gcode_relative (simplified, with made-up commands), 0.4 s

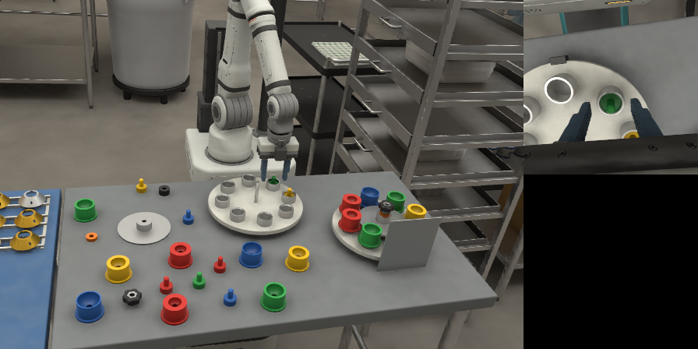R 324 86 71, 0 0 -100, 0 100 0, 53. Base. Camera 1642 -316 912, -82 23 -52, 21 97 10

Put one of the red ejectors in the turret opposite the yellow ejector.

G91 G1 X21.5 Y-14.0 Z42.3
